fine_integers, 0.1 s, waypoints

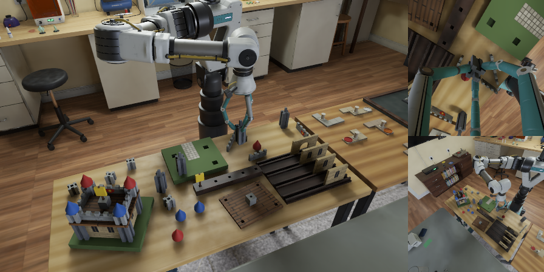R 448 -168 137, 0 0 -100, -99 13 0, 24, tips 0 -15 198, 18 8 199, -18 9 199. Base. Camera 1082 -665 720, -69 38 -61, 51 86 -4
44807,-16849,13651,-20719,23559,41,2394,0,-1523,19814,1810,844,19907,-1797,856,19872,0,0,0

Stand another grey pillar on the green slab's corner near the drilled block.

44522,-25568,12999,-20564,23778,-2,952,0,-882,19597,367,287,19476,-397,355,19471,-7,-68,1
